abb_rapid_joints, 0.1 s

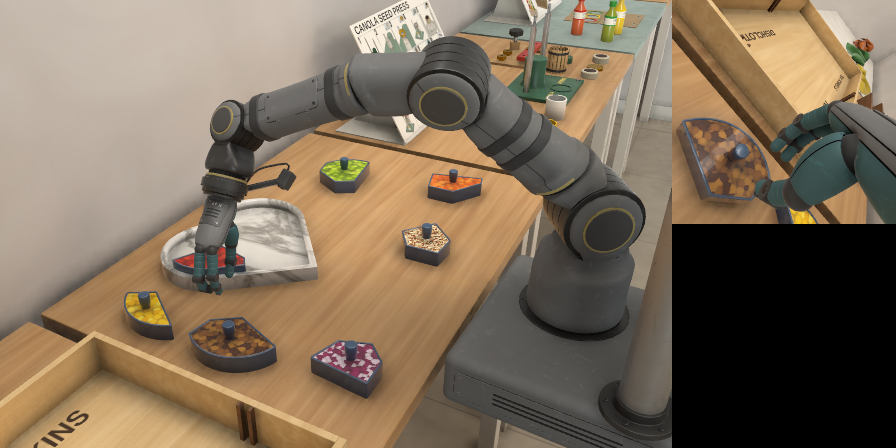R joints -36 42 -27 77 59 72 -107, 493 252 911, 0 0 -100, -16 99 0, 29, tips 13 19 104, 20 59 105, 6 60 105. Torso joints 502. Base. Camera -76 826 1467, 47 -72 -51, -85 -53 -2
MoveAbsJ [-36.0,42.0,-27.3,76.9,58.7,72.1,-106.8], vmax, fine, tool0;
g_MoveTo 28.5;
Set_thumb [13.0,18.6,104.4];
Set_index [20.3,59.4,105.2];
Set_middle [5.8,60.0,105.2];
Set_torso [502.0];
Set_base [0.0,0.0,0.0];

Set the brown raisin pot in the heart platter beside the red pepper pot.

MoveAbsJ [-36.7,42.0,-26.8,78.6,59.1,70.4,-107.6], vmax, fine, tool0;
g_MoveTo 28.6;
Set_thumb [12.3,18.8,104.4];
Set_index [20.3,59.5,105.2];
Set_middle [5.8,60.1,105.2];
